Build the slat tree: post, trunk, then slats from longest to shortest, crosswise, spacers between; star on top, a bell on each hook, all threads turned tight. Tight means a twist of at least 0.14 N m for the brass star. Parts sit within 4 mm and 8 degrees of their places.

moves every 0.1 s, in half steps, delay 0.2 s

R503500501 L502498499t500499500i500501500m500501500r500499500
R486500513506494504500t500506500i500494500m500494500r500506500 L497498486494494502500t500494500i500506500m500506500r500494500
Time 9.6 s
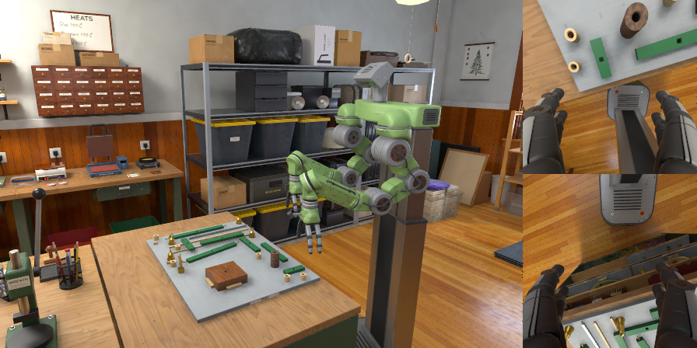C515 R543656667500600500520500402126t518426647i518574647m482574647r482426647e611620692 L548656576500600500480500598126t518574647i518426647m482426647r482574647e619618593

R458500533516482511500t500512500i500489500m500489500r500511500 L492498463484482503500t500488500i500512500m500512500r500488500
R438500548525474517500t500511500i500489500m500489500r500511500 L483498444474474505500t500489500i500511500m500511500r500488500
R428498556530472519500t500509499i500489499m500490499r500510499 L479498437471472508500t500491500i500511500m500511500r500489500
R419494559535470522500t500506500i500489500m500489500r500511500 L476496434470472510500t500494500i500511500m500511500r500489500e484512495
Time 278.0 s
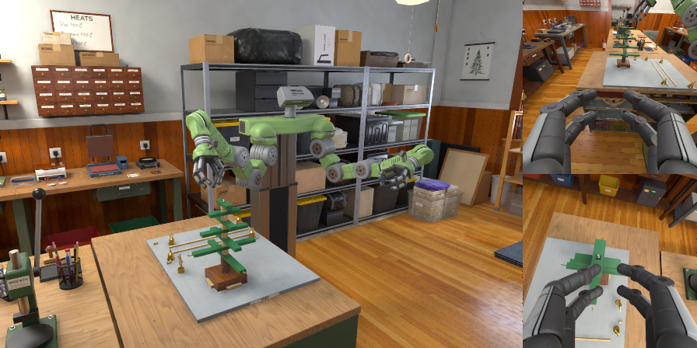C515 R454592562524582448424483437021t518481646i518518646m482518646r482481646e472583647 L638607621422539451447500585038t518527647i518473647m482473647r482527647e637612704

R455590509520510508500t500509496i500487495m500486495r500513495
R457592504525514506500t500502499i500498499m500498499r500503499
R455592505527514506500t500498502i500504502m500504502r500497502
R453592505525514506500
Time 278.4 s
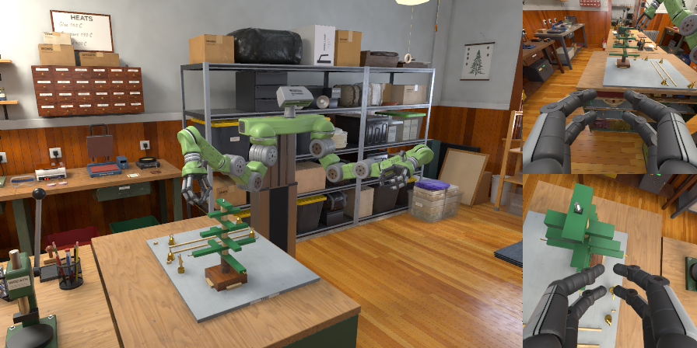C515 R442611565517588456424483437007t518488644i518510644m482510644r482489644e468594649 L638607621422539451446500584038t518527647i518473647m482473647r482527647e637612704

R453592505525514506500
R455592505525512506500r500498500
R457592504525512506500
R459588503525512504500
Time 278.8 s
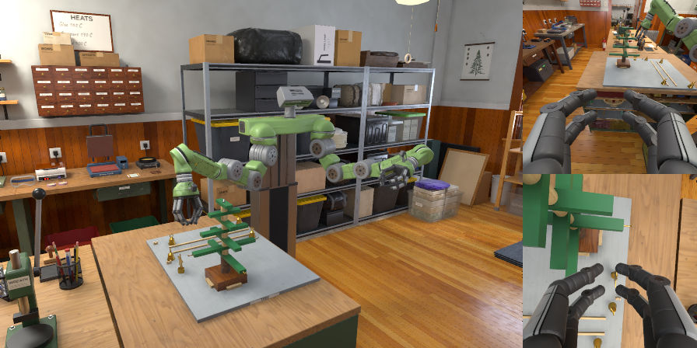C515 R431632565511596473419493442017t518484647i518516647m482516647r482484647e465598644 L638607621422539451446500584038t518527647i518473647m482473647r482527647e637612704

R463580504520510504500
R476564504512506504500
R491544503
R499518503
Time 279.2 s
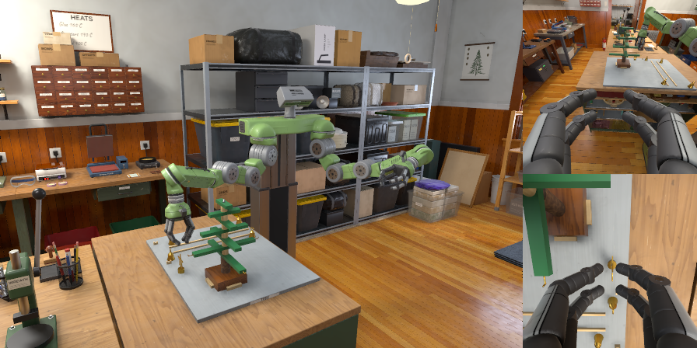C515 R422653566508599490415501447017t518484647i518516647m482516647r482483647e460600637 L638607621422539451446500584038t518527647i518473647m482473647r482527647e637612704

hold
hold
R501498504500500500500
hold
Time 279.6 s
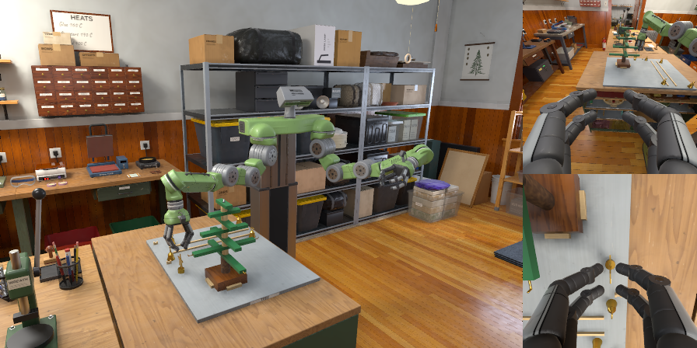C515 R422655566506599490415500448017t518484647i518516647m482516647r482483647e460602637 L638607621422539451446500584038t518527647i518473647m482473647r482527647e637612704

R501502504
R501518504500502500500e501520497 Le501498497
R499536504500504500500
R499544504
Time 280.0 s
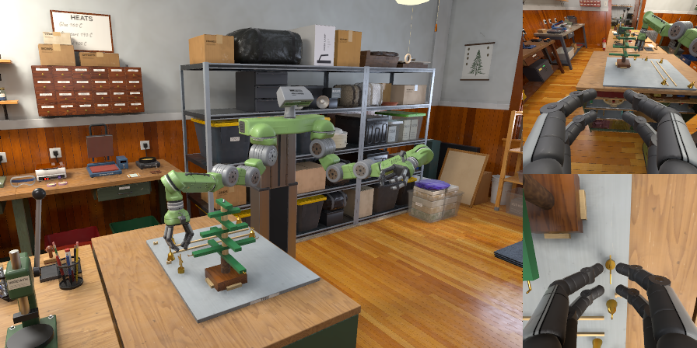C515 R422656566507599490415500448017t518484647i518516647m482516647r482483647e460602637 L638607621422539451447500584038t518527647i518473647m482473647r482527647e637612704

R499542503
R501540504
R501530504
R501516504
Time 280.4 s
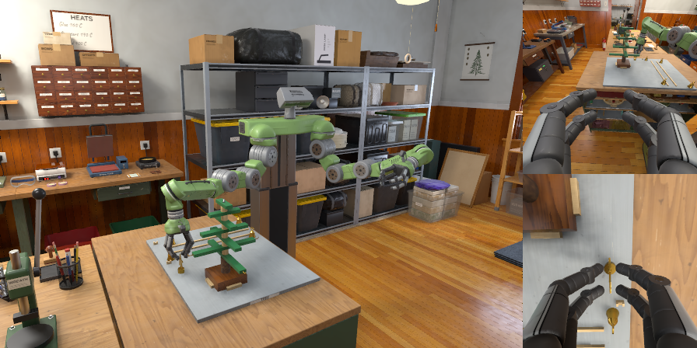C515 R422667566507599490414501449017t518484647i518516647m482516647r482483647e460610637 L638607621422539451446500584038t518527647i518473647m482473647r482527647e637612704

hold
hold
Rt500504500i500497500m500497500r500503500
Rt500506500i500495500m500494500r500505500
Rt500506500i500495500
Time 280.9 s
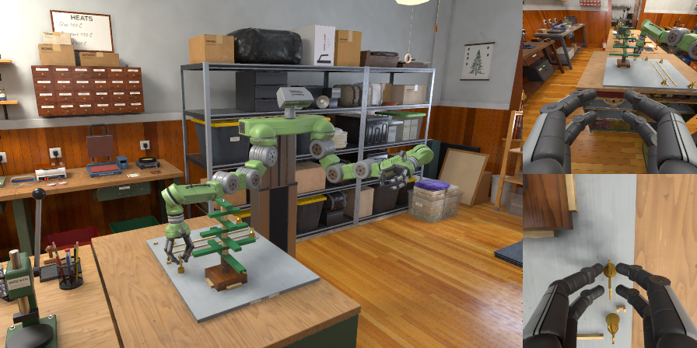C515 R422669566507599490414500449017t518484647i518516647m482516647r482483647e460611637 L638607621422539451446500584038t518527647i518473647m482473647r482527647e637612704

Rt500506500i500495500m500494500r500505500
Rt500506500i500495500m500494500r500505500
R501498504t500506500i500495500m500494500r500505500
Rt500502500i500494500r500505500
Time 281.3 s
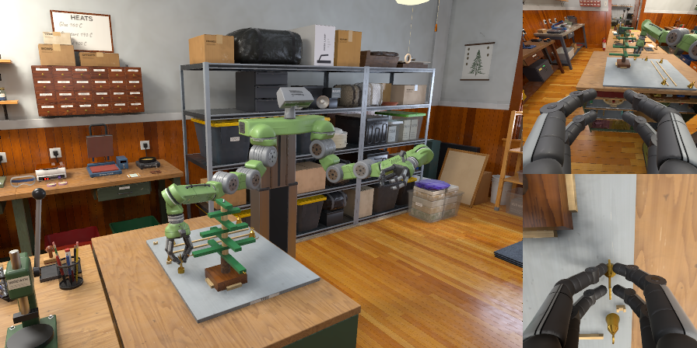C515 R422669566506599490414500449004t518491647i518511647m482510647r482489647e460611637 L638607621422539451446500584038t518527647i518473647m482473647r482527647e637612704

Rt500503498i500497498m500497498r500502499
Rt500508496i500489495m500489495r500509496
Rt500514493i500482491m500482490r500517491
Rt500517491i500478488m500478487r500521488
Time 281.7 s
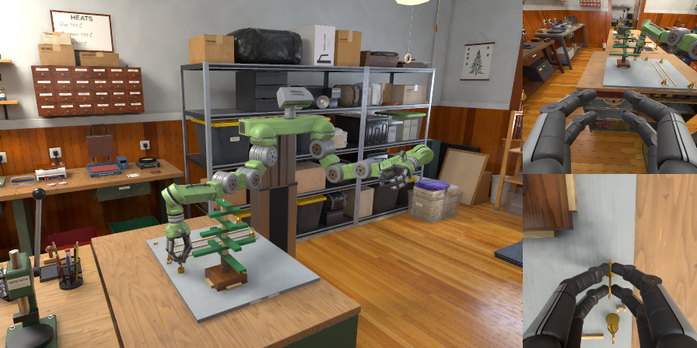C515 R422669567506599490414500449000t518493647i518509647m482507647r482491647e460611637 L638607621422539451446500584038t518527647i518473647m482473647r482527647e637612704

Rt500516492m500479488r500521489
Rm500479489
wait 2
R501476504
R501454504
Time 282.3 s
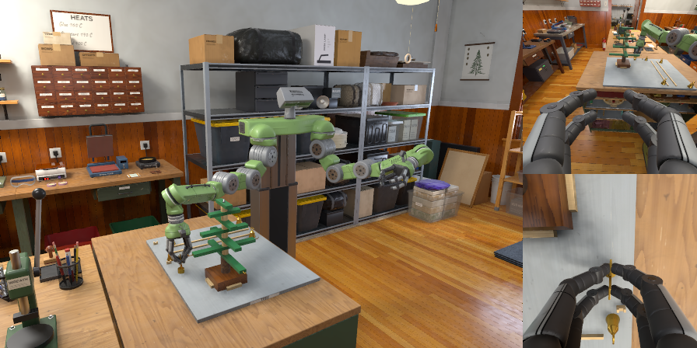C515 R422669566507599490414500449000t519495647i518508646m482506646r482492646e460612637 L638607621422539451446500584038t518527647i518473647m482473647r482527647e637612704

R503440503
R503440503
R501444504
R501454504
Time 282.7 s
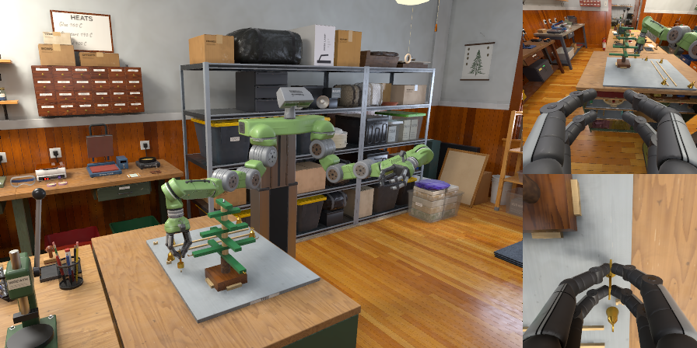C515 R422660566506599490414500449000t519495647i518508646m482506646r482492646e460605637 L638607621422539451447500584038t518527647i518473647m482473647r482527647e637612704

R501474504
hold
hold
R501496504
